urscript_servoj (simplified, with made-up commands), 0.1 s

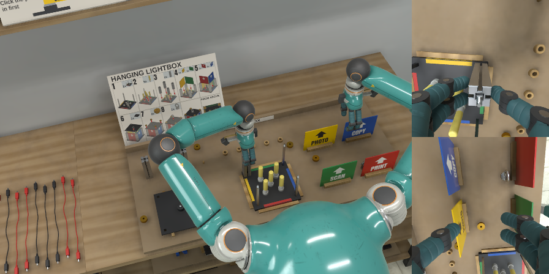R joints 113 84 -51 107 -70 112 57, 459 -278 219, 0 0 -100, -100 3 0, 50, tips 0 -34 146, 12 33 147, -12 33 147. L joints 142 59 -99 106 -64 78 72, 467 82 131, -2 -1 -100, 100 2 -2, 24, tips 0 20 145, 12 -21 146, -12 -21 147. Torso joints 361. Base. Camera -558 350 1549, 63 -8 -77, -22 -97 -8
right: servoj([1.9679, 1.4633, -0.8926, 1.8686, -1.2284, 1.9469, 0.9988])
right: rq_move(153)
right: set_thumb([0.000, -0.034, 0.146])
right: set_index([0.012, 0.033, 0.147])
right: set_middle([-0.012, 0.033, 0.147])
left: servoj([2.4838, 1.0272, -1.7193, 1.8566, -1.1160, 1.3597, 1.2629])
left: rq_move(206)
left: set_thumb([0.000, 0.020, 0.145])
left: set_index([0.012, -0.021, 0.146])
left: set_middle([-0.012, -0.021, 0.147])
set_torso([0.361])
set_base([0.000, 0.000, 0.0000])

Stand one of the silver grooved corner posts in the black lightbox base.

right: servoj([1.9682, 1.4643, -0.8920, 1.8697, -1.2277, 1.9470, 0.9994])
right: set_index([0.012, 0.034, 0.147])
left: servoj([2.5035, 1.0369, -1.7041, 1.8431, -1.0938, 1.3922, 1.2513])
left: rq_move(191)
left: set_thumb([0.000, 0.026, 0.145])
left: set_index([0.012, -0.027, 0.146])
left: set_middle([-0.012, -0.027, 0.147])
set_base([0.000, 0.000, 0.0001])
